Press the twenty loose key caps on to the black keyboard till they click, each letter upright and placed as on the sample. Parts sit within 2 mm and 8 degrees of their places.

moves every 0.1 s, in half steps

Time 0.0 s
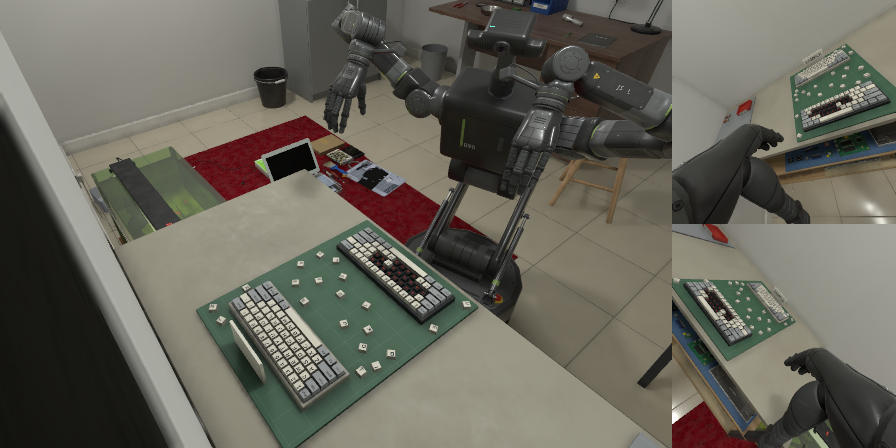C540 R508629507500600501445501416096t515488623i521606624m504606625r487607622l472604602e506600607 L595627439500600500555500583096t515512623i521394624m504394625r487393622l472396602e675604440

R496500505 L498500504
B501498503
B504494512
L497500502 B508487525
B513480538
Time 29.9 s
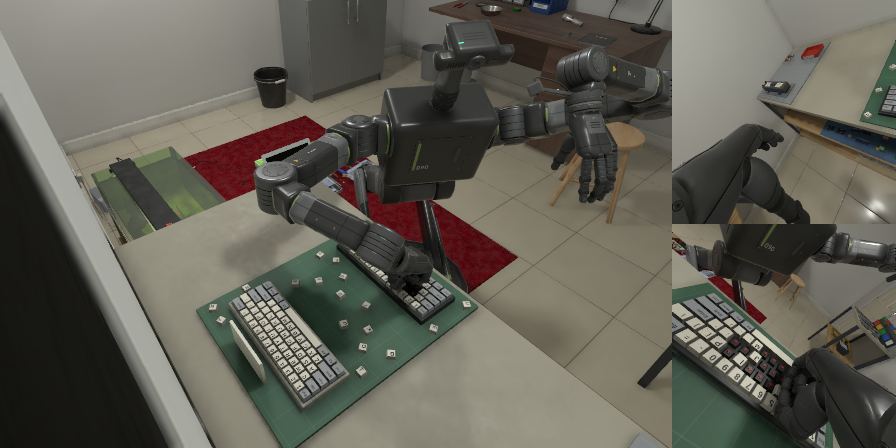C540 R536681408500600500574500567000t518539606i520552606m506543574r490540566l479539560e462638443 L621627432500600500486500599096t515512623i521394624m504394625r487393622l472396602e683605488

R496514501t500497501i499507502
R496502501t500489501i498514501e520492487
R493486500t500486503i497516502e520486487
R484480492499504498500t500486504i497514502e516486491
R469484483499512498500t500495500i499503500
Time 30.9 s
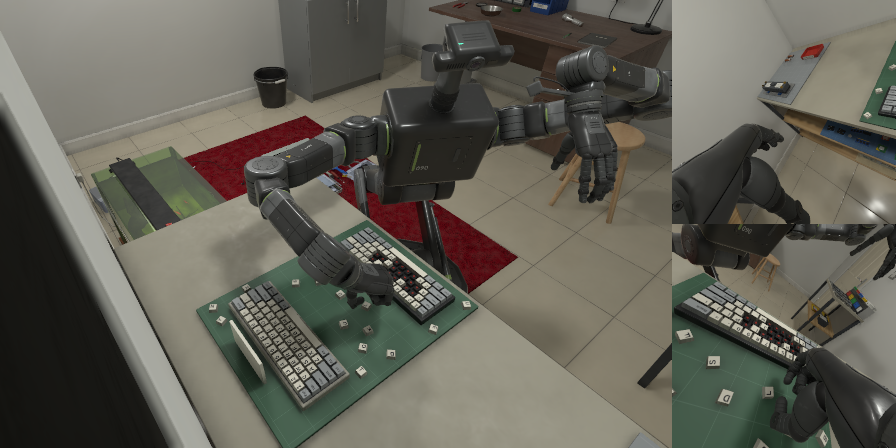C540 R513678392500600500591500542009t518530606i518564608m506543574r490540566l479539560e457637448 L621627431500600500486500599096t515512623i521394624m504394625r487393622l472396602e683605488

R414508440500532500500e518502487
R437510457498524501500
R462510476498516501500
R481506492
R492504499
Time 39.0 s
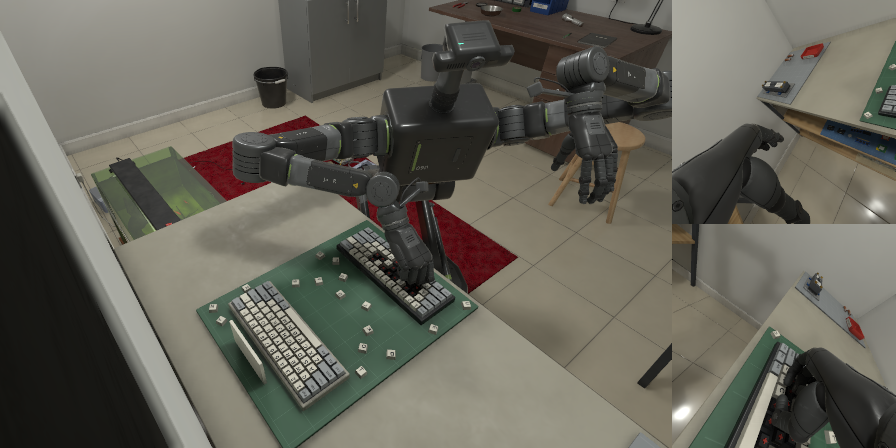C540 R542680412500600500558500419010t518530607i517565608m507543575r490540566l479539559e449627458 L621627431500600500486500599096t515512623i521394624m504394625r487393622l472396602e683605488

R480488457500476500500t500499499i500501500
R470496427500460500500t500503499i501495500
R462498401500448500500t500504499
R458502389499442498500e541516451
R457502384499438498500i500499500e557520436
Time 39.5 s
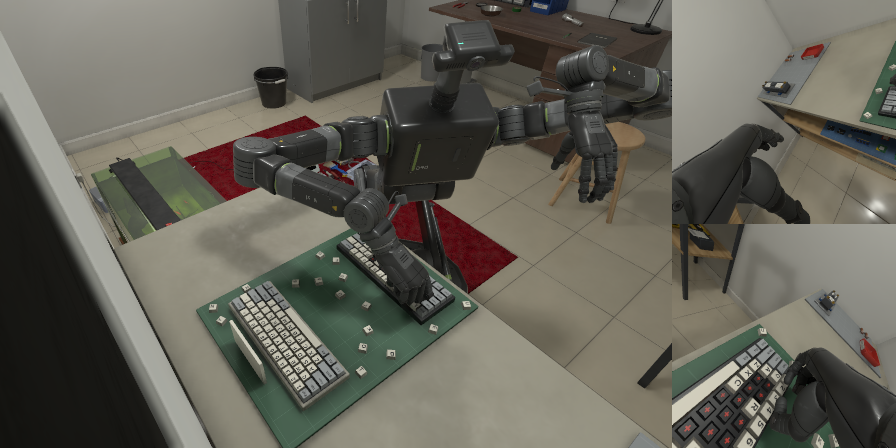C540 R535678394500600501581501441010t518529606i518564608m507543575r490540566l479539559e450630456 L621627431500600500486500599096t515512623i521394624m504394625r487393622l472396602e683605488

R457502384497438500500t500501500e573522427
R459502390497440500500e591524418
R462508401497446500500
R471510422499458498500
R478510449499472498500
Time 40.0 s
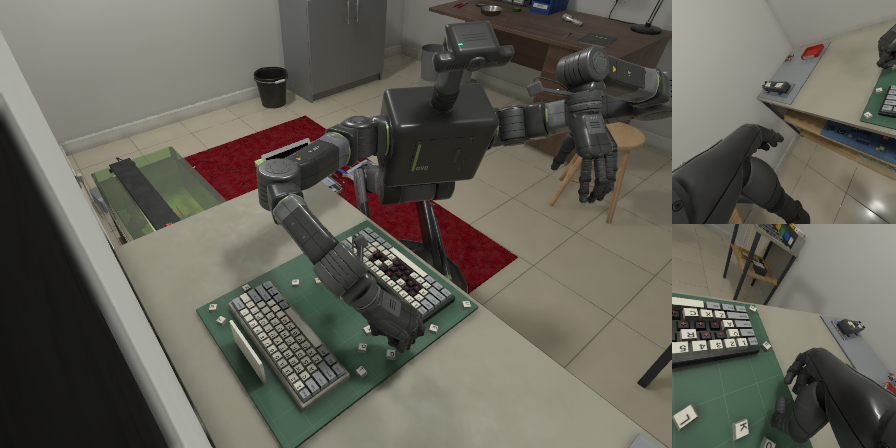C540 R526679369500600501599500483008t518530606i518564608m507543575r490540566l479539559e466635441 L621627431500600500486500599096t515512623i521394624m504394625r487393622l472396602e683605488

R486506475498484501500
hold
R496502501498498501500
hold
hold
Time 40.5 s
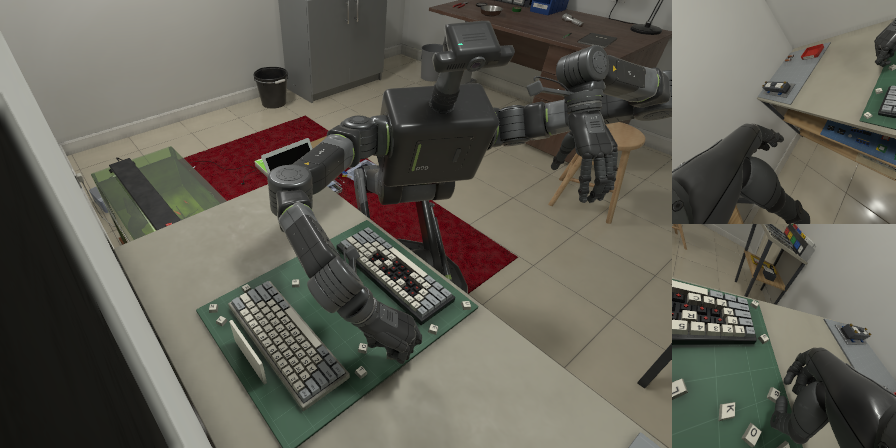C540 R525679365500600500600500490008t518530606i518564608m507543575r490540566l479539559e471636438 L621627432500600500486500599096t515512623i521394624m504394625r487393622l472396602e683605488

hold
R500518503
R502532503
R502538503
R500528503t500502500i500497500
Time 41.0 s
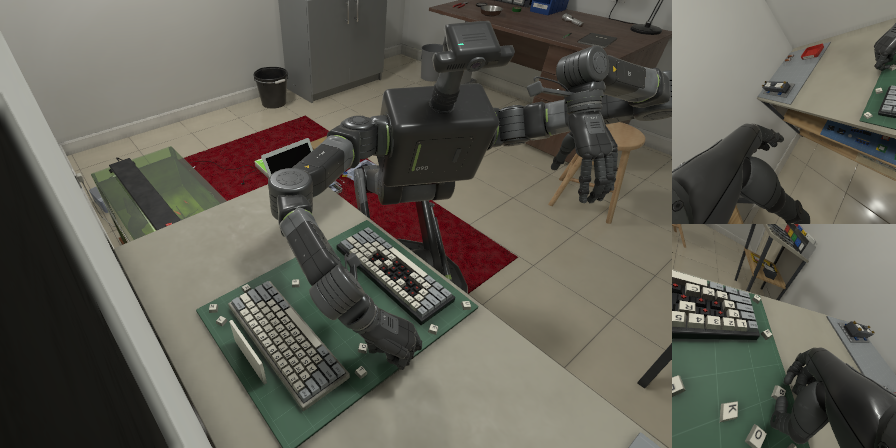C540 R526684365500600500599500490008t518530606i518564608m507543575r490540566l479539559e471638438 L621627431500600500486500599096t515512623i521394624m504394625r487393622l472396602e683605488

R498518504t500504500i500495500
Rt500504500
R498504504t500503500i501495500
Rt500498499i500499499
Rt500500498i500498498m500500498r500500498l500500499
